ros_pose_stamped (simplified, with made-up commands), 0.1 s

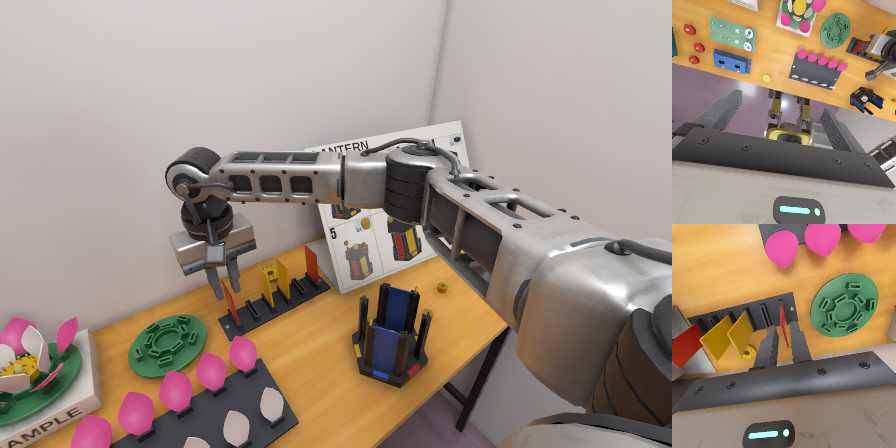R 526 -155 96, 0 0 -100, 5 100 0, 18. L 400 140 469, 0 0 -100, 0 -100 0, 110. Base. Camera 109 -56 482, 65 -52 -55, -63 -78 0
right_pose: {position: {x: 0.5258, y: -0.1552, z: 0.0956}, orientation: {x: 0.024, y: 1.000, z: 0.002, w: 0.000}}
right_gripper: {position: 0.0178}
left_pose: {position: {x: 0.4001, y: 0.1400, z: 0.4695}, orientation: {x: 1.000, y: 0.000, z: 0.000, w: 0.000}}
left_gripper: {position: 0.1100}
base: {forward: 0.0000, left: 0.0000, turn_left: 0.000}

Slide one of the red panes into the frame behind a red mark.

right_pose: {position: {x: 0.5256, y: -0.1548, z: 0.0903}, orientation: {x: 0.024, y: 1.000, z: 0.002, w: 0.002}}
left_pose: {position: {x: 0.4001, y: 0.1402, z: 0.4694}, orientation: {x: 1.000, y: 0.000, z: 0.000, w: 0.001}}
base: {forward: -0.0001, left: 0.0000, turn_left: 0.000}
